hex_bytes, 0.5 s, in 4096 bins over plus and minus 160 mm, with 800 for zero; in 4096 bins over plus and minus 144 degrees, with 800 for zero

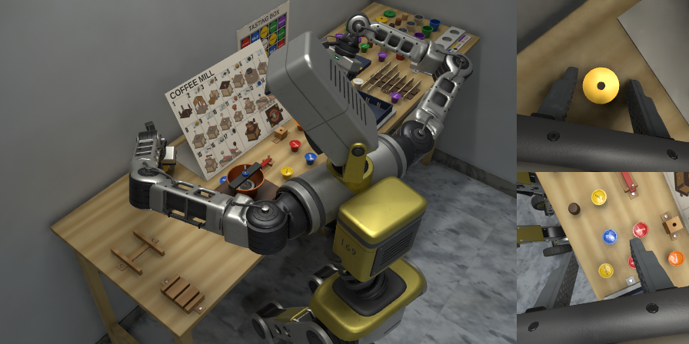R 199 875 1228, -36 89 -27, -59 0 81, 57. L -305 1123 1173, 0 89 45, 100 0 1, 52. Base. Camera 1140, 0 70 71, 100 0 0

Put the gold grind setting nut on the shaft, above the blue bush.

8008008008008008007C58027FC803800807800BF2800800800
